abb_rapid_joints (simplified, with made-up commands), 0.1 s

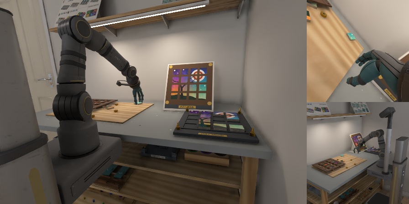R joints -17 7 -25 119 23 19 -27, 500 -25 75, 0 -1 -100, 100 3 0, 49, tips 13 8 105, 18 70 105, 3 71 105. Torso joints 436. Base. Camera -322 -447 273, 91 36 -22, 35 -93 -6
MoveAbsJ [-17.0,7.0,-24.7,118.7,22.6,19.4,-27.2], v10, fine, tool0;
g_MoveTo 49.3;
Set_thumb [12.7,8.4,104.8];
Set_index [17.6,69.9,105.3];
Set_middle [3.2,70.6,105.1];
Set_torso [436.4];
Set_base [0.0,0.0,0.0];

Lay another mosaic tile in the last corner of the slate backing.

MoveAbsJ [-14.7,10.7,-14.9,113.5,34.6,24.5,-46.4], v400, fine, tool0;
g_MoveTo 49.4;
Set_thumb [12.7,8.7,104.8];
Set_index [17.5,69.4,105.4];
Set_middle [3.2,70.4,105.3];
Set_base [0.0,-0.1,0.0];
